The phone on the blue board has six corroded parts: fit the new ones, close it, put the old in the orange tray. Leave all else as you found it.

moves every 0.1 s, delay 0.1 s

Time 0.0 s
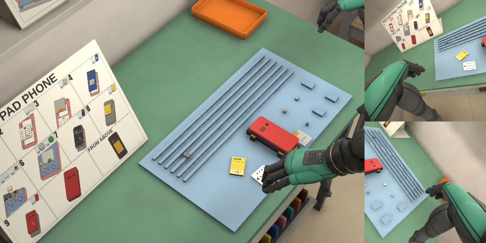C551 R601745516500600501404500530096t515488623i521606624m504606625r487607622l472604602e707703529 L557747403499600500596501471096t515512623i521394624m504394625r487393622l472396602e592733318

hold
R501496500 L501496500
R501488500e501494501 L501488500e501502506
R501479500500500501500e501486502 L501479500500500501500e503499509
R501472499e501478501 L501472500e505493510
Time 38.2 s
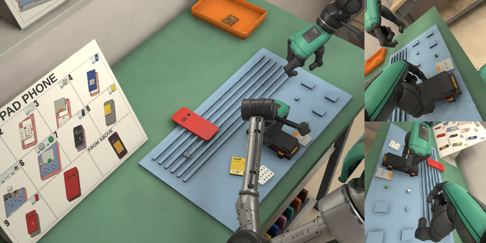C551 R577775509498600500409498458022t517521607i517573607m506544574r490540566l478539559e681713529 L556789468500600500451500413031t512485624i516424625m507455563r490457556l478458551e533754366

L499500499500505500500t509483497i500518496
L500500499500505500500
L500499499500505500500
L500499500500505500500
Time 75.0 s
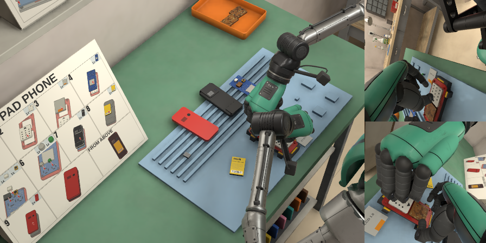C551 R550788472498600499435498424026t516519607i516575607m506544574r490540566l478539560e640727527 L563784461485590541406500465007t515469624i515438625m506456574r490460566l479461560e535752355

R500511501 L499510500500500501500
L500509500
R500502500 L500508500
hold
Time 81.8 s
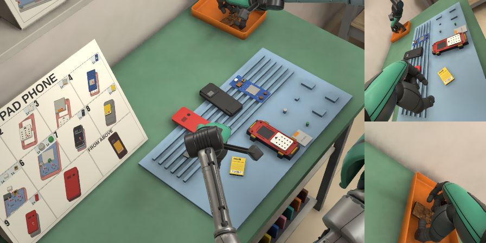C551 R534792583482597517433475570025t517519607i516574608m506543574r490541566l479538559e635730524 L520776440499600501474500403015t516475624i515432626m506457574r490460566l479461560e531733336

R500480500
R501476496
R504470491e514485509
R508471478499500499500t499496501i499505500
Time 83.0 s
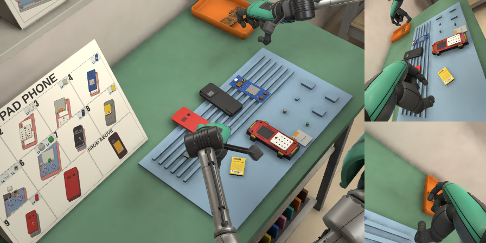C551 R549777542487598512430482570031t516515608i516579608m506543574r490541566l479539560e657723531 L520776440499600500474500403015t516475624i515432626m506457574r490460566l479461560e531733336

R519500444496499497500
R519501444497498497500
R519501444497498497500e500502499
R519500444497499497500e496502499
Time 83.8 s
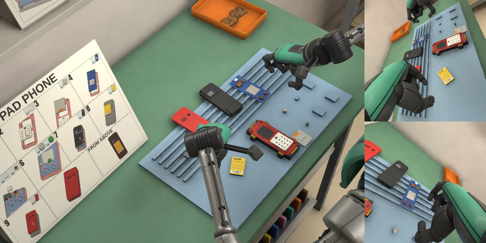C551 R564777498493600504427493568031t516515608i516579608m506543574r490541566l479539560e656727529 L520776440499600500474500403015t516475624i515432626m506457574r490460566l479461560e531732336

R519501445497499497500e477511495
R518505446498499497500e473515492
R518512447498499497500e472520488
R514520457498499497500
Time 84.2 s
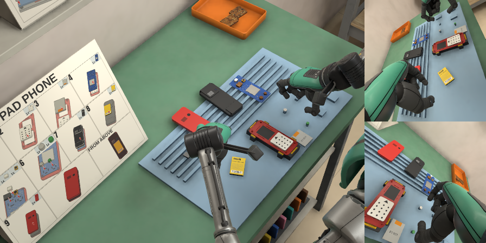C551 R572779477497600501426497567031t516515608i516579608m506543574r490541566l479539560e647733526 L520775440499600501474500403015t516475624i515432626m506457574r490460566l479461560e531732336

R509530474
R504532490
R502526497
R500515499
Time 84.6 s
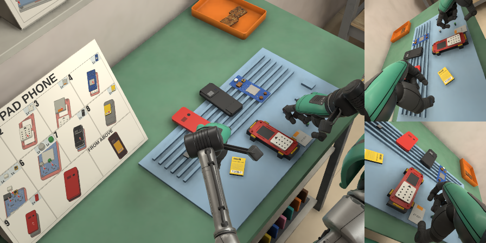C551 R574790470499600500426499567031t516515608i516579608m506543574r490541566l479539560e644740523 L520776440499600501474500403015t516475624i515432626m506457574r490460566l479461560e531732336

R500506500
R500502500
hold
hold
R500505500
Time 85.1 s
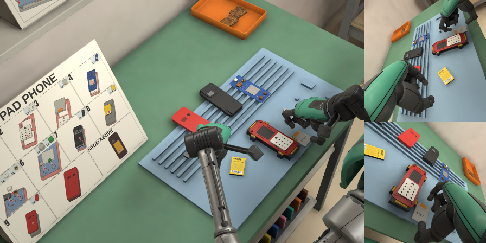C551 R574792470499600500426499567031t516515608i516579608m506543574r490541566l479539560e645740522 L520776440499600501474500403015t516475624i515432626m506457574r490460566l479461560e531732336

R500510499
R500512499500499500500
R500510500
R500507500
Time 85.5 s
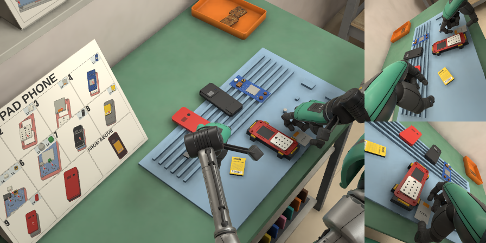C551 R574796469499600500425499566031t516515608i516579608m506543574r490541566l479539560e645742522 L520776440499600501474500403015t516475624i515432626m506457574r490460566l479461560e531732336

R500503500
hold
Rt501502499i501497500
Rt501504499i501495500
hold
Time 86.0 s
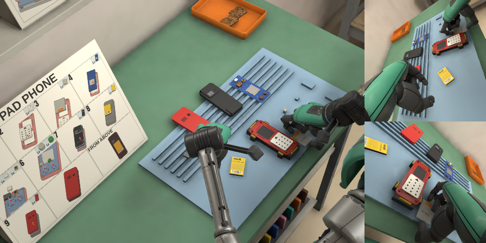C551 R574797469499600499425499566029t516516607i516577608m506543574r490541566l479539560e645742522 L520776440499600501474500403015t516475624i515432626m506457574r490460566l479461560e531732336

Rt500505500i500495500
Rt500504500i500495500
Rt500500499i500498499
Rt500502499i500497498m500500498r500500498l500500498
Rm500500497r500500497
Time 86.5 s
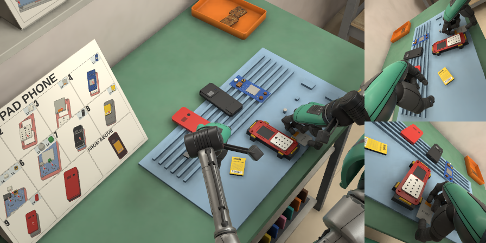C551 R574797469499600500425499566025t516519607i516573608m506543574r490541566l479539560e645742522 L520776440499600501474500403015t516475624i515432626m506457574r490460566l479461560e531732336

R500499500t500504499m500500497l501500497
R500497500t500503499m500500497r500500497
R500494500m500500497r500500497l501501498e498495502
R500492500m500500497l500500498
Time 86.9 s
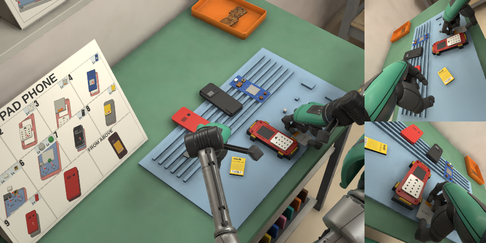C551 R574796469499600500425499566024t516520606i516574607m506543570r490541562l479539556e645741522 L520776440499600501474500403015t516475624i515432626m506457574r490460566l479461560e531732336

R500493500
R500495500i501496499m500501498r499501498l500501498
hold
hold
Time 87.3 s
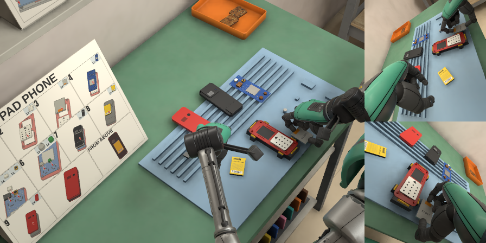C551 R574794469499600499425499566024t516520606i517574607m506544567r490541560l479540554e645740522 L520776440499600501474500403015t516475624i515432626m506457574r490460566l479461560e531732336

R500500500
hold
R500496500
R500489500
R501481501500497500500
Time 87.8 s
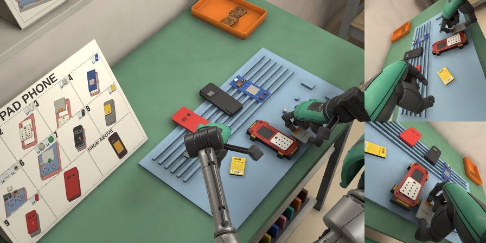C551 R574793469499600499425499566024t516520606i517574607m506544566r490542559l479541554e645740522 L520776440499600501474500403015t516475624i515432626m506457574r490460566l479461560e531732336

R502475502500492500500
R503476505500485500500
R504484507499477499500
R506493509499472499500e536473514
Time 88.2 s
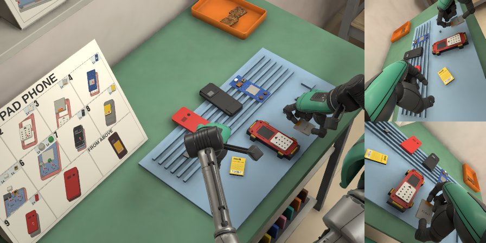C551 R575784471499600500416499555024t516520606i517574607m506544566r490542559l479541554e651733527 L520776440499600501474500403015t516475624i515432626m506457574r490460566l479461560e531732336

R507498509499470499500e539473512
R507499509499469500500e539475507
R506500509499469500500e536478503
R506500509499469500500e531479501
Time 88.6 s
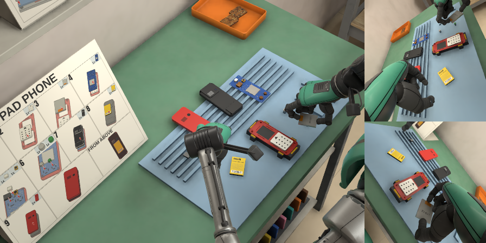C551 R577783474500600500401500516024t516520606i517574607m506544566r490542559l479541554e665724530 L520776440499600501474500403015t516475624i515432626m506457574r490460566l479461560e531733336

R506501509499470500500
R506501509499470500500
R507501509500469499500
R506500509500469500500
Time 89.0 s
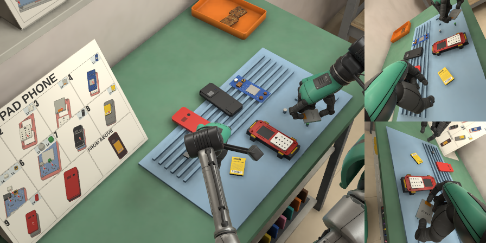C551 R580783478500600500403500475024t516520606i517574607m506544566r490542559l479541554e674717530 L520776440499600501474500403015t516475624i515432626m506457574r490460566l479461560e531733336

R506500509499469500500
R506499509499469500500
R507499509499469500500
R507499509499469500500
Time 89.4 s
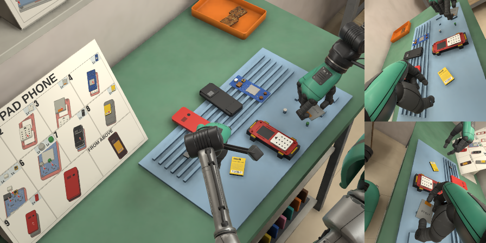C551 R582783482499600501422500437024t516520606i517574607m506544566r490542559l479541554e675714530 L520776440499600501474500403015t516475624i515432626m506457574r490460566l479461560e531733336

R507500509499469500500
R506500508499469500500
R506500508500469500500e483500503
R506499509500469500500
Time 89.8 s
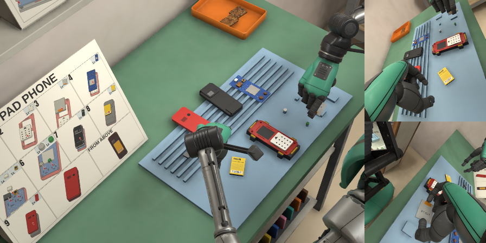C551 R584783485499600500454500411024t516520606i517574607m506544566r490542559l479541554e670715531 L520776440499600501474500403015t516475624i515432626m506457574r490460566l479461560e531733336

R506499510500469500500
R506500510500470500500
R506501510500470500500
R506505509500470500500
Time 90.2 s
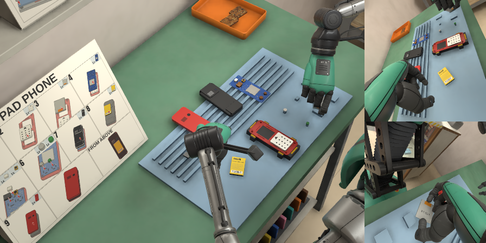C551 R587783489498600501494500400024t516520606i517574607m506544566r490542559l479541554e663716532 L520776440499600501474500403015t516475624i515432626m506457574r490460566l479461560e531733336

R505510509499471500500e478503500
R504517507500478500500
R502523504
R502525500
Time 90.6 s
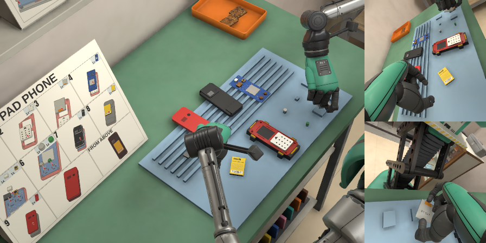C551 R588788492497600499529500404024t516520606i517574607m506544566r490542559l479541554e657718532 L520776440499600501474500403015t516475624i515432626m506457574r490460566l479461560e531732336

R501519500500500500500
R500510500t500501500i500498500 L500499500
R500504500t499500500i500499500
Rt499499500i500501500
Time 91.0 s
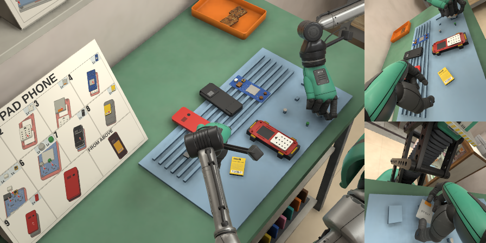C551 R589795492497600499530500404025t516520607i517574607m506544566r490542559l479541554e656720531 L520776440499600501474500403015t516475624i515432626m506457574r490460566l479461560e531732336

Rt498498500i500502500
Rt499497501i500503500
Rt500497502i499504501
Rt501498501m500499504r500499503l500500502
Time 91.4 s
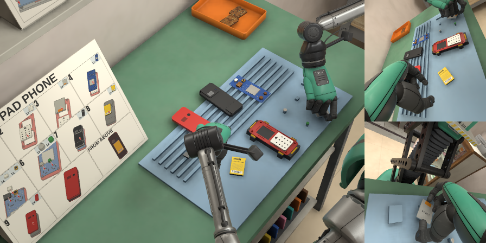C551 R589795492497600500529500404028t515517607i517576607m506544566r490542559l479541554e656720531 L520776440499600501474500403015t516475624i515432626m506457574r490460566l479461560e531732336

Rm500499505r500498503
Rt501499500m500500506r500498504
Rt500499500m500500504r500499503l500500502
hold
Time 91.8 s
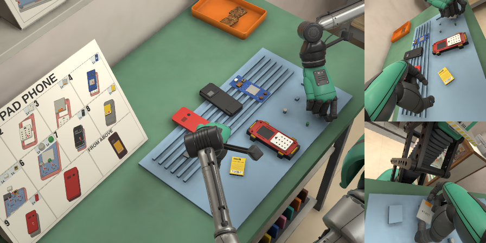C551 R589795492497600500529500404031t516515608i516578608m506544572r490539563l478541556e656720531 L520775440499600501474500403015t516475624i515432626m506457574r490460566l479461560e531732336

Rr500500502
Rm500500501l500500501
Rr500501502
hold
R500499500l500499501
R500494500
R500489500t500502498i500498499l501498502
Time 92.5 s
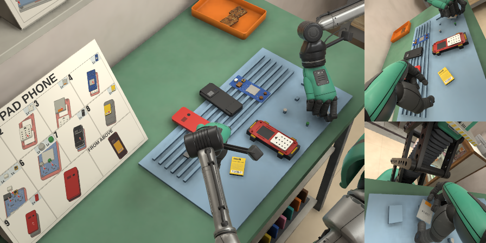C551 R589794492497600500529500404031t516515608i516578608m506543574r490540566l478540558e656720531 L520776440499600501474500403015t516475624i515432626m506457574r490460566l479461560e531732336

R500487500500504500500t500501500i500499500l501499501
R500489500500509500500t500503500i500497499m500500498r500500498l501500499
R500493500500516500500t500502500m499500500r500500499l501500500
R500498499500522499500t500503499i500497499m500500499e517496500
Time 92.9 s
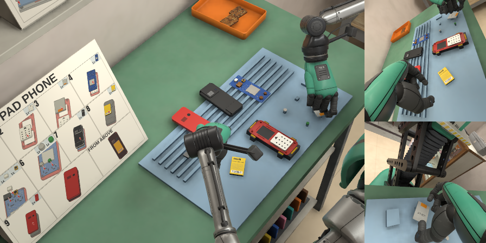C551 R588790492497600500518500402027t516518607i516576607m506543573r490540565l479539558e660719531 L520776440499600501474500403015t516475624i515432626m506457574r490460566l479461560e531732336

R500500499500527499500t501501499i500499500m500500501r500500501l500500501
R500500499500530500500
R501500499500531500500
R501500499500531500500
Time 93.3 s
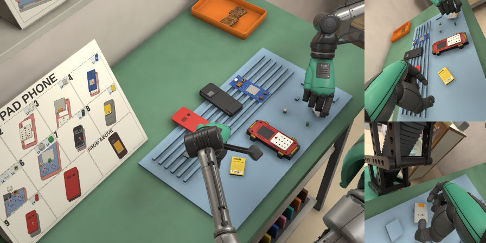C551 R588790492499600500479500402026t517519606i516575607m506543574r490540566l479539559e669717531 L520776440499600501474500403015t516475624i515432626m506457574r490460566l479461560e531732336

R500500500500531500500
R500499500500532501500
R500500499500532501500e524491495
R500500499500531500500
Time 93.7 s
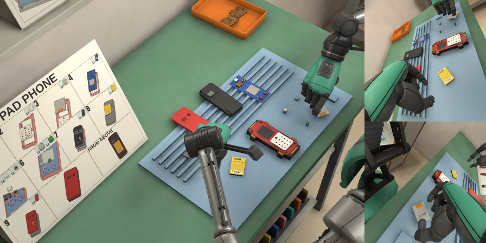C551 R589790492498600500439499421026t517519606i516575607m506543574r490540566l479539559e679715529 L520776440499600501474500403015t516475624i515432626m506457574r490460566l479461560e531732336

R500499500500531500500
R500499500500531500500
R500500499500528501500
R500499499500524501500
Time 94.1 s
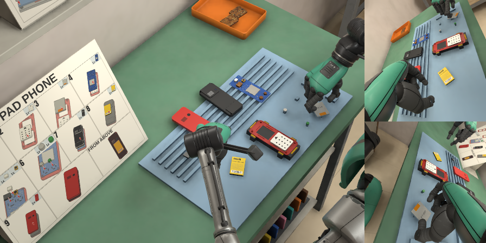C551 R589790492498600500413498451026t517519606i516575607m506543574r490540566l479539559e686714527 L520775440499600501474500403015t516475624i515432626m506457574r490460566l479461560e531733336

R500499500500518501500
R500500501500513500500
hold
R500500500
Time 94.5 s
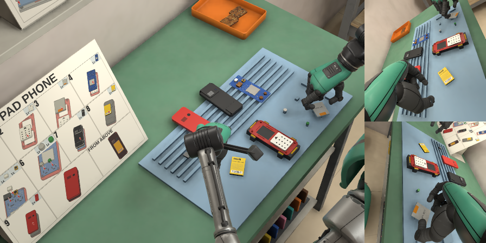C551 R589790492498600500405498469026t517519606i516575607m506543574r490540566l479539559e688714526 L520775440499600501474500403015t516475624i515432626m506457574r490460566l479461560e531733336

hold
hold
R500505500
R500510501
R500513501500499500500
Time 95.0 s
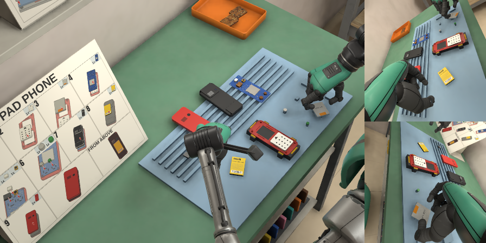C551 R589791492498600500405498468026t517519606i516575607m506543574r490540566l479539559e688715526 L520775440499600501474500403015t516475624i515432626m506457574r490460566l479461560e531733336

R500511500
hold
R500502499
R500500500
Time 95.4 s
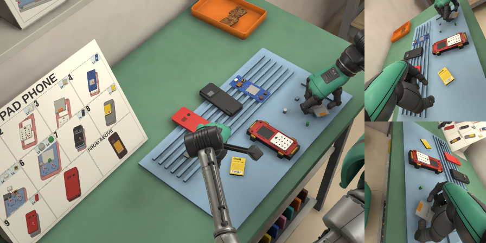C551 R589794492498600500405498468026t517519606i516575607m506543574r490540566l479539559e687716527 L520775440499600501474500403015t516475624i515432626m506457574r490460566l479461560e531733336

Rt500505500i500495500
hold
Ri500495500
Ri500495500
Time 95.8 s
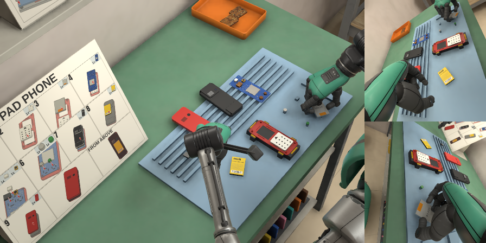C551 R589795492498600500405498468019t517523607i517570608m506543574r490540566l479539559e687716527 L520775440499600501474500403015t516475624i515432626m506457574r490460566l479461560e531733336

Rt500497500i500499500
Rt500500499i500498499m500500498r500500498l500500498
R500498500m500500497r500500497
R500495500t500503499i500496499m500500497l501500497
R500493500m500500497r500500497
